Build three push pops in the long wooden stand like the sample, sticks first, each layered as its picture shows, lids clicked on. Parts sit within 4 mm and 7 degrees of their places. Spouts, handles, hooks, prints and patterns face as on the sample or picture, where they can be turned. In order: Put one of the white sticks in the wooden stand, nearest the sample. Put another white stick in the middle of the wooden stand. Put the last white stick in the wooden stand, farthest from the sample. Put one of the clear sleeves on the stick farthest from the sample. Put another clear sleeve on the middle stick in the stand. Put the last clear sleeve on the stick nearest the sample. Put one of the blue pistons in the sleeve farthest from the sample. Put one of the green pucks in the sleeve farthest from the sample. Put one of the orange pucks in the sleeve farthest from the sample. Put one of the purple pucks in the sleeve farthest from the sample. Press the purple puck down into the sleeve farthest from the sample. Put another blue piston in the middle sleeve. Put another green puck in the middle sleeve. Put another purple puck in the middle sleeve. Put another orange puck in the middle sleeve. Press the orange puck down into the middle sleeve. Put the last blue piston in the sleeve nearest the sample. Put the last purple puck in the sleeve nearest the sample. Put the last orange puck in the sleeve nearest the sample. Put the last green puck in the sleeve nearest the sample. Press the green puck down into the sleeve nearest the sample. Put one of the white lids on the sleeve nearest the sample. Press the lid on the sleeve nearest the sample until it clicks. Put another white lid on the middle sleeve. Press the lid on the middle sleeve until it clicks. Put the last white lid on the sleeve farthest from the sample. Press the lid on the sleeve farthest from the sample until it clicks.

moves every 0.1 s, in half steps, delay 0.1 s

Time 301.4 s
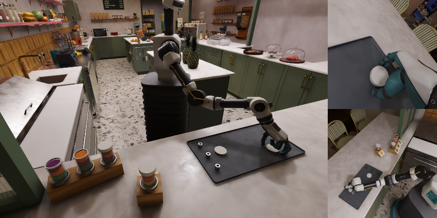C529 R630639402500600500568500427069t515505624i524589625m507589625r490540566l478539560e547600465

Rt500506500i500495500m500495500
Rt500505500i500495500m500495500
Rt500505500i500495500m500495500
Ri500495500m500495500
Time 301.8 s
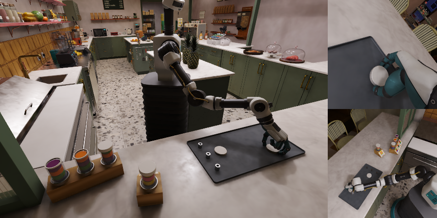C529 R630639402500600500568500427055t515512624i523583625m506582625r490540566l478539560e547600465

Rt500503500i500499500m500499500
Rt500512499i500496499m500496499r500500498l501501498
Rt501520497i499492499m500492498r500500497
Rt501522497i499490499m500490498r500500497l501500497
R497484503t502522497i499488499m499488498r500500497l501500498
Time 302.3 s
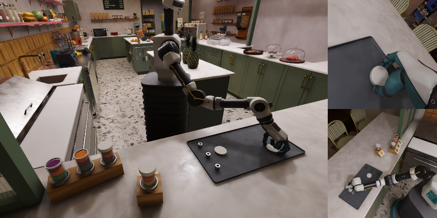C529 R630639402500600500568500427051t515514624i524580625m507581625r490540564l479540558e547600465

R494464502500502500500r500500497l500500498
R485442495500506500500t501522496r500500497l500500498
R468426485500510500500r500500497l500500498
R453420480500516500500
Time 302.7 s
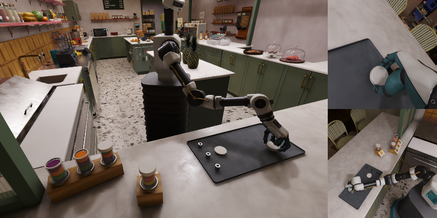C529 R629633402500600500567500425050t515515624i524580625m506580625r490540561l479540555e546599463

R445416474500520500500r500501497l500501498
R442420474500520500500
R441422472501522502500
R438426472501522502500r500501499l500501498
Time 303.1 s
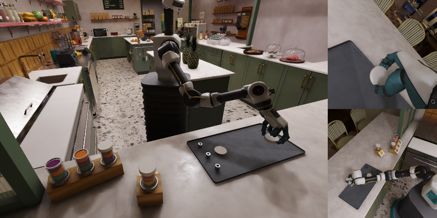C529 R618616396500600499556499417050t515515624i524580625m506580625r490541557l478540553e539596455

R435424469500522500500
R433430469500522500500
R433436469500522500500r499502499
R441450472500518500500
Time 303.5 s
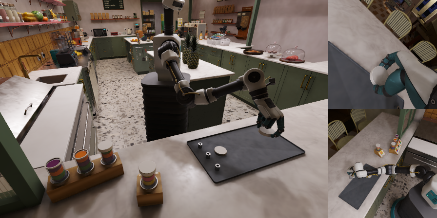C529 R605602389500600500541500409050t515515624i524580625m506580625r490541556l478541551e529589445

R452466478501512502500
R468482488501506502500
R486492496
hold
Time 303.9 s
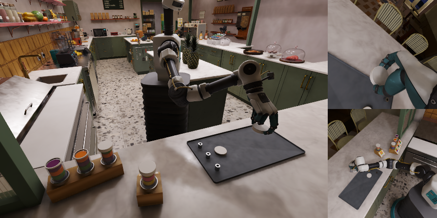C529 R594594384500600500532500405050t515515624i524580625m506580625r490543556l478542551e520581438

hold
hold
R498496501
hold
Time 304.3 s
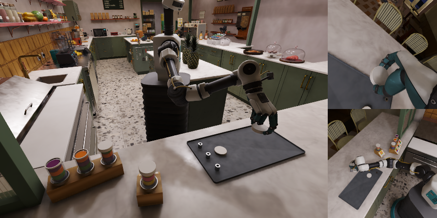C529 R594595384500600500532500405050t515515624i524580625m506580625r490543556l478542551e519581438

B499499494
B498497484
B497494473
B495492462
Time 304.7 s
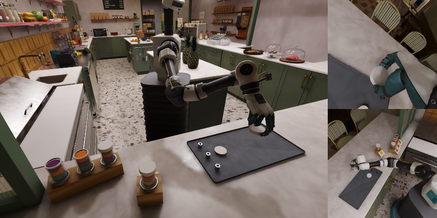C529 R588594381500600500529500404050t515515624i524580625m506580625r490543556l478542551e516581437

B494490451
B493488442
B491486435
B490485430
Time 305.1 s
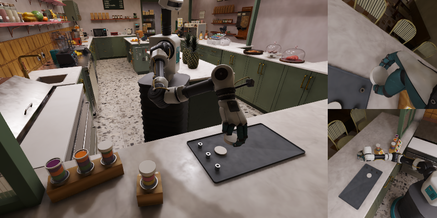C529 R556595366500600500514500401050t515515624i524580625m506580625r490543556l478542551e496580434

B490485426
B490484423
B490484423
B490485423
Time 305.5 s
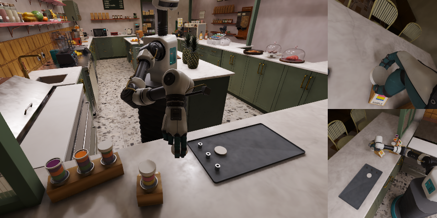C529 R506595356500600500491500400050t515515624i524580625m506580625r490543556l478542551e463580435

B490485425
B491486431
B491487436
B492488443
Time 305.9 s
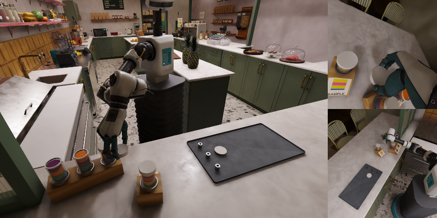C529 R457595356500600500470500405050t515515624i524580625m506580625r490543556l478542551e432580443

B494489451
B495492461
B497495472
B498497484
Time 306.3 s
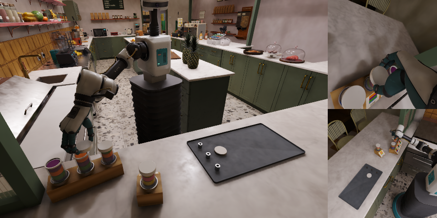C529 R426595362500600500457500410050t515515624i524580625m506580625r490543556l478542551e412580453

hold
hold
hold
hold
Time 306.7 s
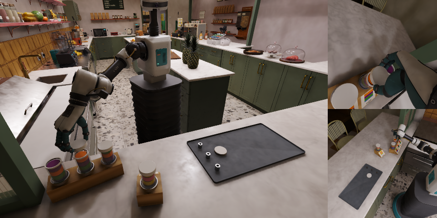C529 R423594364500600500455500411050t515515624i524580625m506580625r490543556l478542551e409580455

hold
hold
hold
hold
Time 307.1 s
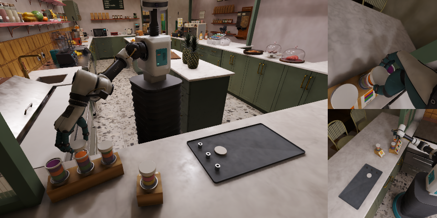C529 R423595363500600500455500411050t515515624i524580625m506580625r490543556l478542551e409580455

R498514504
R495534507i498489499m501489498
R494540505
R498534504
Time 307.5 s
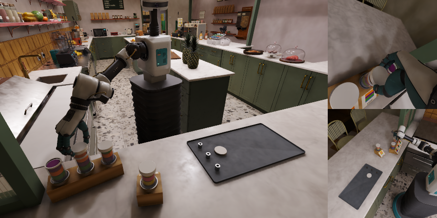C529 R422600364500600500455500411050t515515624i523580625m506580625r490543556l478542551e407581457

R501526504
R503520503
R501510502
R501502502
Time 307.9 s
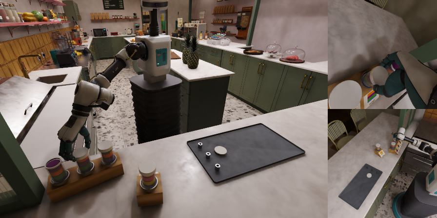C529 R422605364500600500455500411050t515515624i523580626m507580626r490543556l478542551e405582459

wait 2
Rt500511499i500494500m500494499
Rt500501500i500500501m500500501
Rt500498500i500502500m500502500
Rt500496500i499504500m500504500
Rt500491500i500509499m500509499r500499502l500499501
Rt500491500m500507500r501497503l501497503
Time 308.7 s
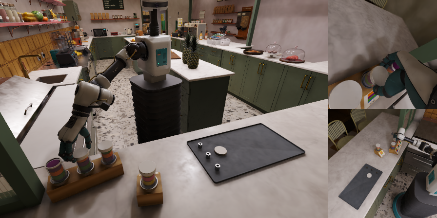C529 R422606364500600500455500411056t515512624i523582626m507583626r490543556l478542551e405583459

Rt500495500i501504500r500499505l501498505
Rt500499500r500499504
R503488503i500499500m500499500l500500502
R501476502r500500502l500500502
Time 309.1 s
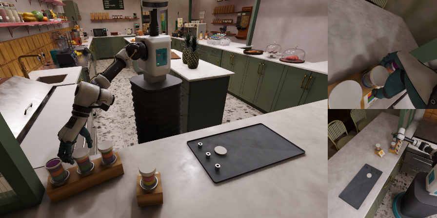C529 R422606364500600500455500411070t515504625i524590626m507590626r490541561l479539556e405583459

R499470498r500500502
R498474494r500500502l501500502
R492482485r500500502
R488488471r500500502l500500502
